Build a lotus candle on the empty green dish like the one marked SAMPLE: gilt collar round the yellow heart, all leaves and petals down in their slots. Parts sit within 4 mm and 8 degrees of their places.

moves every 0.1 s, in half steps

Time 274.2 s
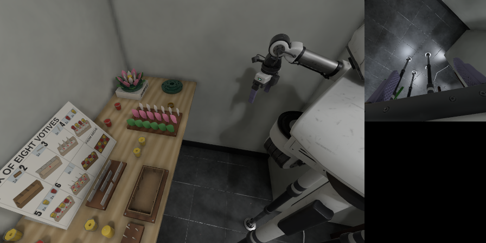C547 R589627407499600499578501563110e666594367

hold
B504501496
B514505484
B528509468
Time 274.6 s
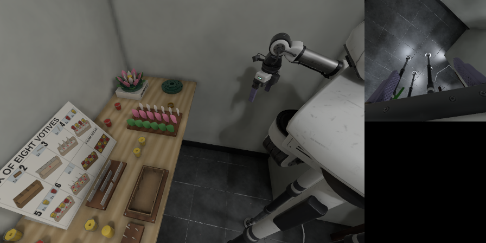C547 R590627409499600500579501561110e665594368

B542512453
B552515443
B558516436
B560517433
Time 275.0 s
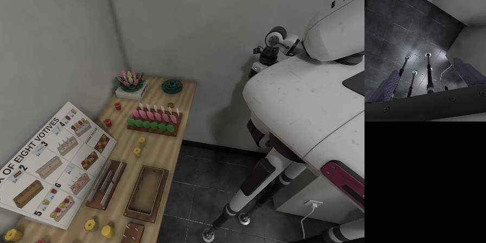C547 R593627428499600500589501546110e661594373

B558516435
B552514442
B542512452
B529509466
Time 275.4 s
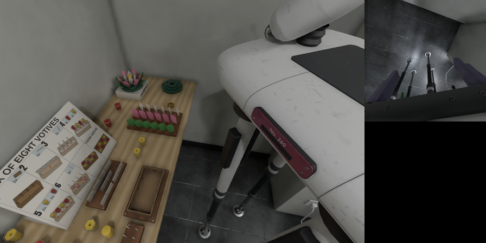C547 R599628444499600500595501531110e657594379

B515505482
hold
hold
hold
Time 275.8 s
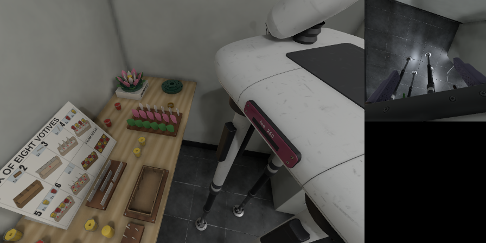C547 R600627445499600500596501529110e657594380

hold
hold
hold
hold
R498500500
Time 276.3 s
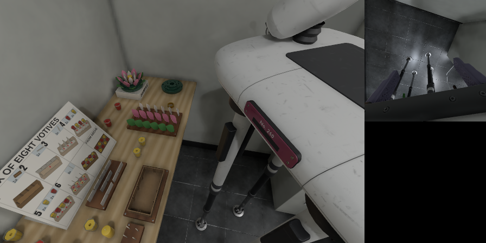C547 R600627445499600500596501529110e657594380

R492502502500500502500
R482504502499500506500
R470508504498500511500e502504510
R458510505499500516500e499502513
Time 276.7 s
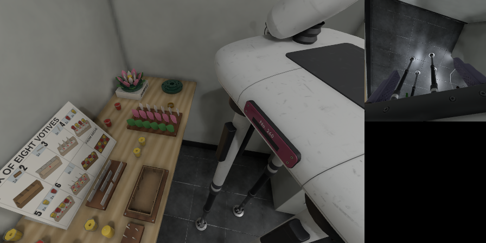C547 R597628446495600499595505529110e657594382

R446512503498500521500e499506516
R433512502497500525500e499508523
R421510502494502528500e500508529
R410508499492504532500e499512533
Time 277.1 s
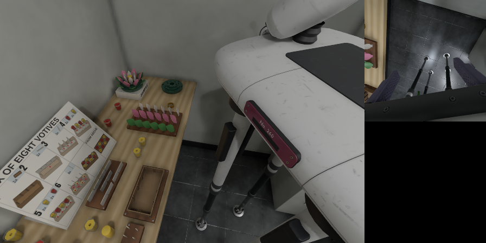C547 R581631446476597496593525528110e657595386

R399504495489506537500e497512535
R389498489484506540500e498514539
R382492484480508543500e495514544
R375484481475512546500e493516546
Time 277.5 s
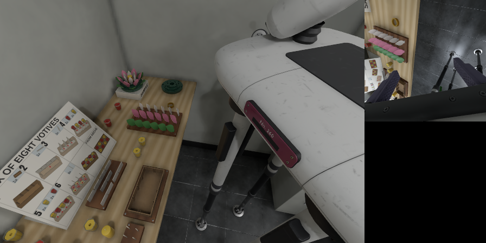C547 R557630444449585487583553518110e656598395

R372476476469516547500e492520549
R374466473463518549500e488522552
R376456473455520548500e487522554
R378448475446522546500e484522559
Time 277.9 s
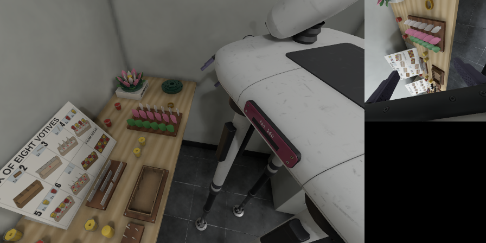C547 R531622438422557474561578489110e654601405

R383444478440524543500e480526561
R390442484433526539500e476524562
R398444493425528534500e472526563
R404450502418530529500e472526561
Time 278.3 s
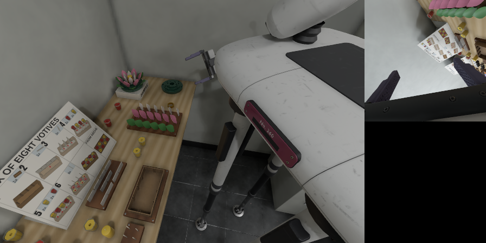C547 R509610436406520471534572440110e649605419

R411462513413532522500e466528562
R417480522409532515500e462528563
R422502529406532508500e460526562
R427530530402534498500
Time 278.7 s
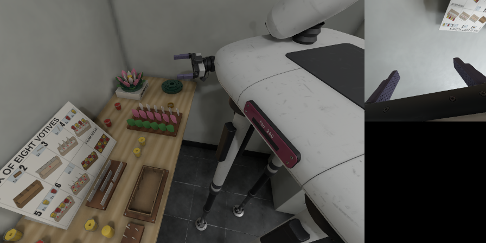C547 R492608440401498488512519403110e641610432

R432556527398534489500
R435574514388532483500
R440576498381528480500
R450554484386520485500e441514551
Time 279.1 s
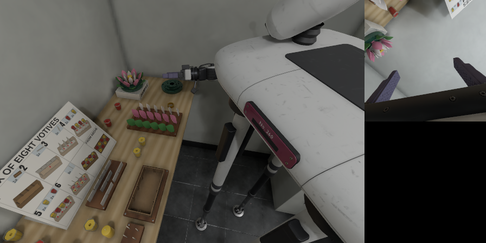C547 R479622442401509506490442419110e629616445

R459522478398512493500
R466500476407510497500
R469494478410510499500
R474494481410512499500e466498523
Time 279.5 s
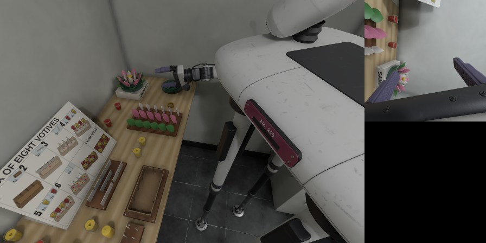C547 R472622437401515504484404476110e619621452

R478500484409514497500e472476520
R483506487411518494500e475482518
R487514488410520492500e472504514
R489520488412522488500e475510516
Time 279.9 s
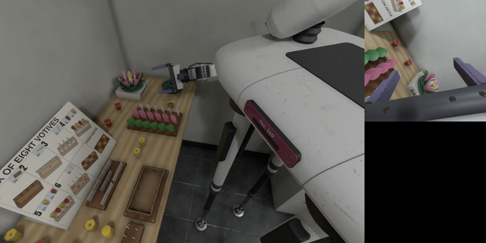C547 R469624435403522504480408533110e613619456

R492532483414524481500e464510516
R493544477417526477500e457506517
R494554471424530469500e450500523
R498570462431532462500e440494525
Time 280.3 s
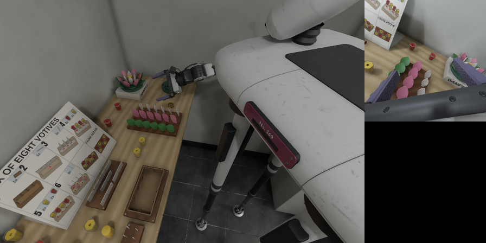C547 R467634429410544503480453586110e604620460

R507578454441530453500e430490525
R516578450451530451500e427488524
R526570450461530451500e425490520
R533560452470528453500e430490517
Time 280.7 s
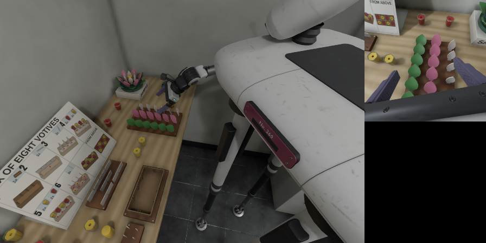C547 R471650419432573500491491599110e590619465

R538550457478526456500e433490512
R541542463483524457500e437490509
R540534467488522462500
R539528471493520465500
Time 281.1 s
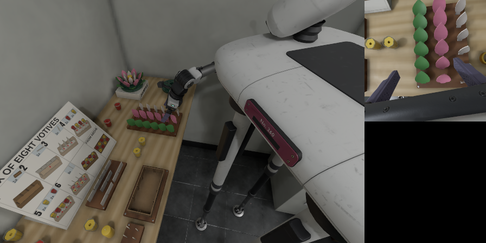C547 R480659411456590500507503600110e577617467

R538522476496518470500e451498500
R535516480497516474500e461506500
R530510486499512478500e465502499
R524506489500510482500e469498498
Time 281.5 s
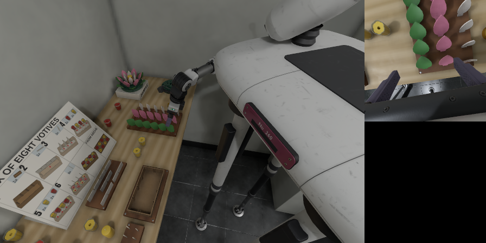C547 R487662408473596503518502598110e569616467

R519504492501508485500e475500499
R515504495502506489500
R509504496501504494500
hold
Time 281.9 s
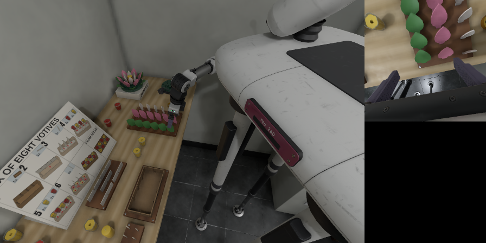C547 R489662407480598504522500598110e565615467

hold
R498514498500500500460
R495528497500498500460
R495536497500498500460
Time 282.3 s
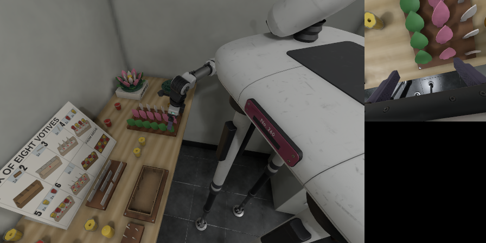C547 R489666406480598504521500598107e564617467

R495538497
R495540495500500502460
R495540495498498502472
R494538499
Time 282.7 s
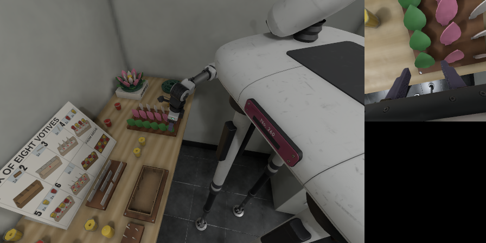C547 R488674405479598503520501598057e564622467

R494538501500500500500
R494536501
R494530501e496508499
R494524501
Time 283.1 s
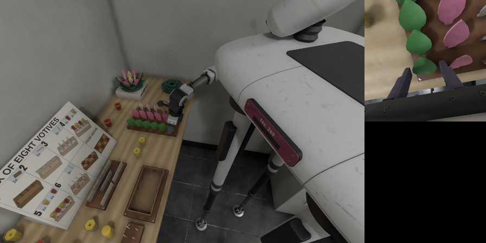C547 R486681405479598504521501598057e563625466

R496518501500500500487
R498510500
hold
hold
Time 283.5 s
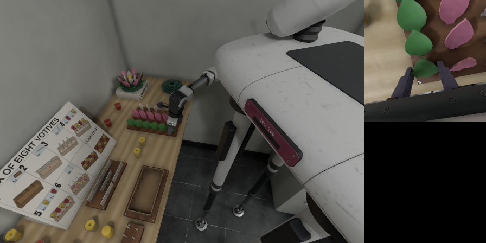C547 R486683405479598503521501598047e563626466

hold
hold
R500498500
R498482500
R496460503
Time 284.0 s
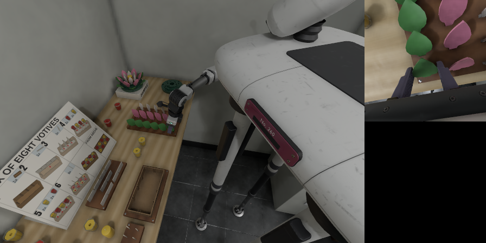C547 R486681406479598504521501598047e563626466

R499430513500506500500
R500412529500512500500e513456503
R498420566500518502500e540456504
R493442602500522502500e558472504
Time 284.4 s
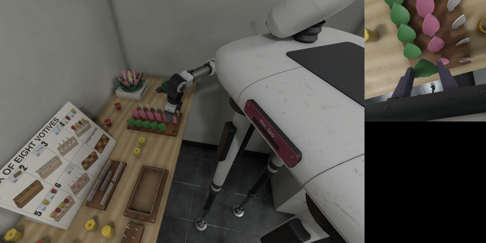C547 R485665415479598506530501595047e566618467

R492464626500526502500e564490503
R491482633500528502500e555498499
R492492635502532502500e542500497
R492496635502534502500e532496497
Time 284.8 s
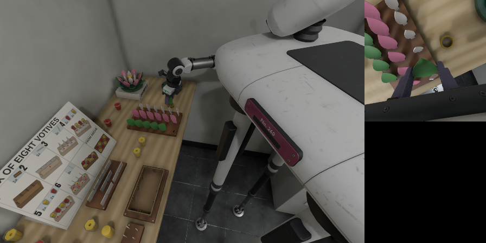C547 R483661443480597510550501587047e578617467

R492498635502534502500e520498498
R492498637502536502500e510498500
R492500635502538502500e500496500
R492502635504538501500e494496501
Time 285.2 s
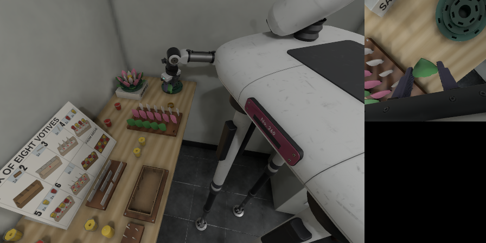C547 R481661471483597516571501571047e581616466

R491502633504536501500e484496501
R491502633504534501500e474496503
R491504633504534501500e465494501
R489506633504532501500e458496503
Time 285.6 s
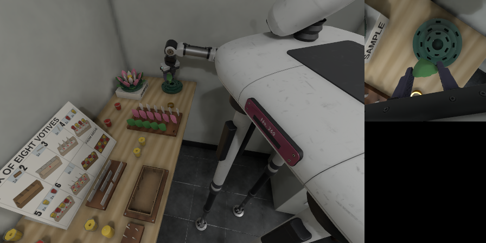C547 R480662496487597521584500554047e575615467

R489512633504530501500
R490516629504526501500
R491536612502522502500e438512499
R491544594502516502500e440510496
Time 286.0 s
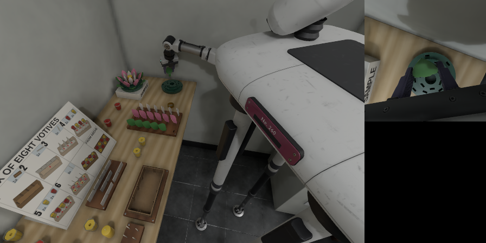C547 R478668525491597524594500535047e563617467

R494544560504510501500
R496538528504506501500
R495524507
hold
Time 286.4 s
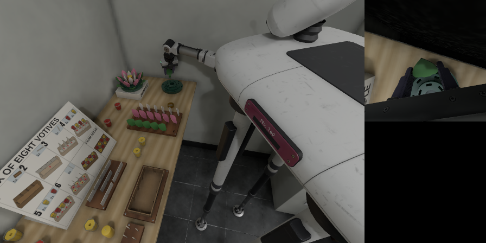C547 R477674531492596525595500531047e558620466

hold
hold
R500500500
hold
R498502500500500498500
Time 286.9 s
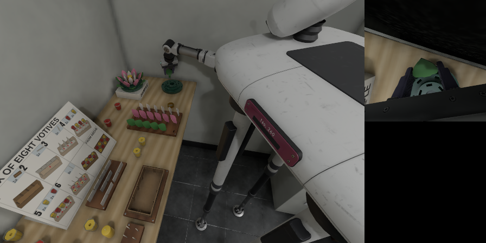C547 R477674530492596526595500531047e558620466

R496504503502500498500
R495508503
R496510501
R498512500
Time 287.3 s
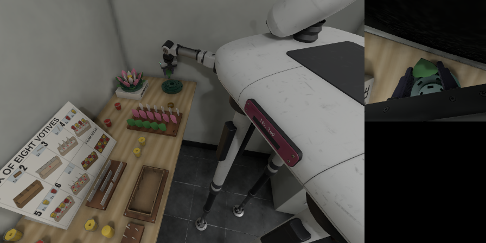C547 R476676531492596526595499531047e556620466

R500510500
R500510500
R500510500
R500512500
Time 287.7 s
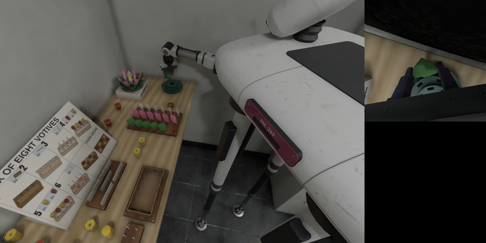C547 R476678531492596526595499531047e556622466

R500512500
R500510500
R500510500
R500512500
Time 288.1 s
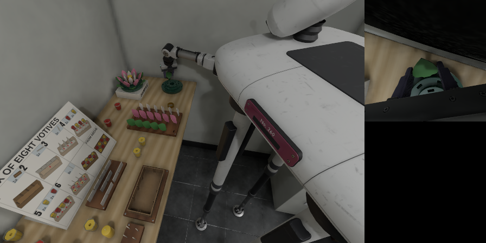C547 R476680531492596526595499531047e556623466

R500512500
R500510500
R500510500
R500512500
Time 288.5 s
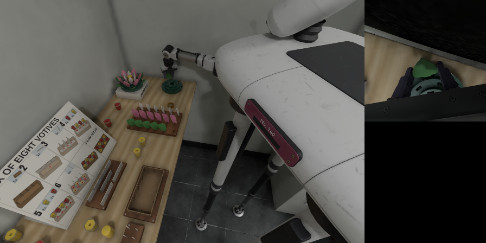C547 R476683531492596526595499531046e556624466

R500512500
R500510500
hold
hold
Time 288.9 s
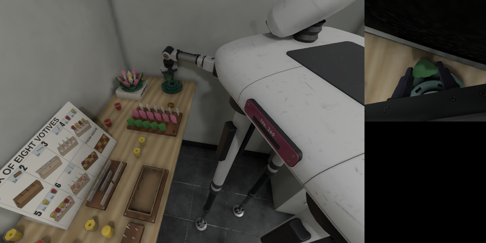C547 R476684531492596526595499531047e556625466

hold
R500500500500500500511
hold
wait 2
R500494498
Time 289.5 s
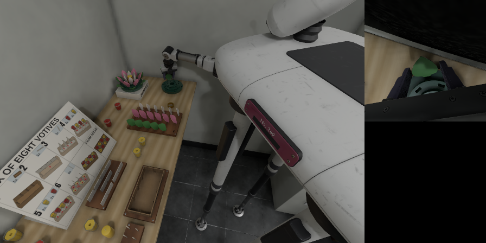C547 R476684531492596526595499531058e556625466

R501476494
R505454483
R507432458e536464507
R507426429500496498500e546458507
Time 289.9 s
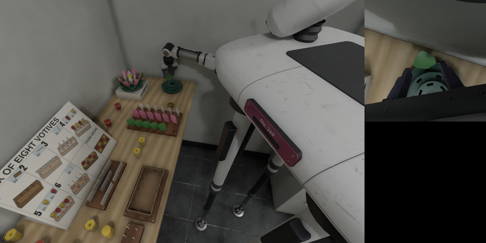C547 R477676527492596527595499531058e560621466

R507446398498486498500e559470506
R506470374498476498500e562488505
R504488362496466499500e560498502
R503496358496458499500e547508498
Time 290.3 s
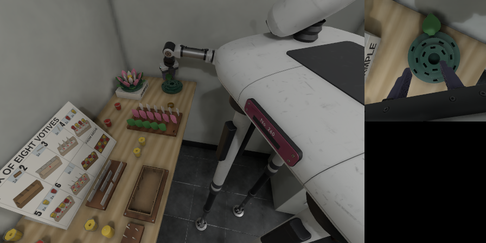C547 R478667502489596525589498546058e572617467

R502502356496452499500e538508498
R502504354493450497500e530510498
R502504354493446497500e518506498
R500504355493446497500e506508499
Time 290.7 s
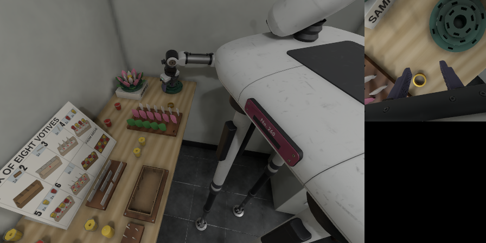C547 R479667473482597517567499574058e579618466

R500502355495446497500e498506500
R498502355495448497500e484502501
R498504355495454497500
R496502356495460497500
